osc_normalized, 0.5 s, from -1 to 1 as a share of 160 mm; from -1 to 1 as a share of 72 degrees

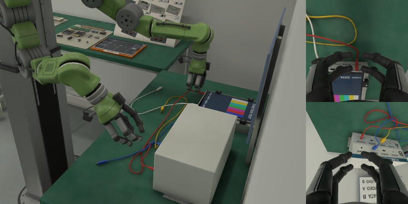R 533 -302 187, 62 17 -77, -26 97 0, 20, tips 18 -18 146, 18 17 146, -18 18 147, -18 -18 146. L 554 256 60, 0 0 -100, -1 100 0, 19, tips 18 18 130, 18 -17 131, -18 -17 130, -18 18 130. Base. Camera 859 -959 769, -32 78 -54, 91 40 3

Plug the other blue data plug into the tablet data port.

[-0.237, 0.011, -0.125, 0.014, 0.146, -0.484, 0.69, 0.000, 0.000, 0.000, 0.000, 0.000, 0.000, 0.000, 0.000, 0.000, 0.000, 0.000, 0.000, -0.076, 0.140, 0.513, -0.029, -0.289, -0.155, 0.69, 0.000, 0.000, 0.000, 0.000, 0.000, 0.000, 0.000, 0.000, 0.000, 0.000, 0.006, 0.001, 0.000, 0.000, 0.000]
